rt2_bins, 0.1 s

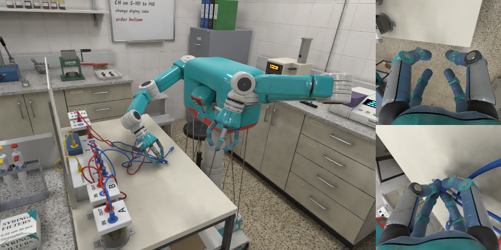R 410 148 39, -42 49 -76, -20 -87 -45, 6, tips 0 -6 122, 16 0 123, 0 13 121, -4 0 123. L 325 441 244, 30 1 -95, -67 -70 -22, 34, tips 0 24 123, 23 0 123, 0 -24 123, -23 0 123. Base. Camera 760 979 649, -45 -78 -44, -87 49 4

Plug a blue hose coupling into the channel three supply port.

0 128 128 126 128 128 128 255 128 129 127 127 128 127 128 127 127 129 128 126 128 128 128 128 128 128 185 128 128 128 128 128 128 128 128 128 128 128 128 128 128 128
